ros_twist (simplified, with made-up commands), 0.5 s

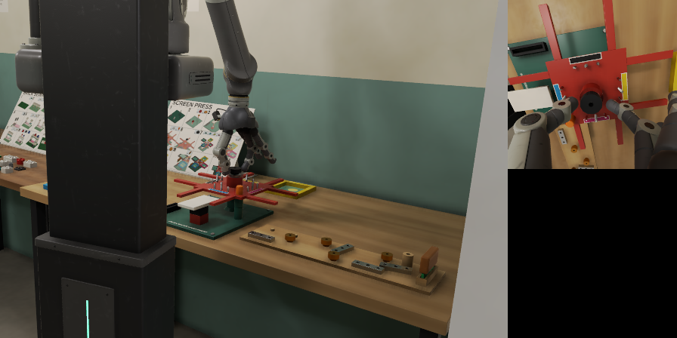R 495 -25 943, 0 0 -100, 89 -45 0, 49, tips 0 -37 176, 30 124 157, 0 35 178, -30 122 159. Base. Camera -848 -532 1267, 92 31 -22, 33 -94 5

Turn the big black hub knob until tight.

twist: {linear: {x: -0.001, y: 0.003, z: 0.000}, angular: {x: 0.00, y: 0.00, z: 2.15}}
gripper: {position: 0.050}
thumb: {thumb_x: 0.000, thumb_y: 0.000, thumb_z: 0.000}
index: {index_x: 0.000, index_y: 0.000, index_z: 0.000}
middle: {middle_x: 0.000, middle_y: 0.000, middle_z: 0.000}
ring: {ring_x: 0.000, ring_y: 0.000, ring_z: 0.000}
cmd_vel: {linear: {x: 0.000, y: 0.000}, angular: {z: 0.000}}
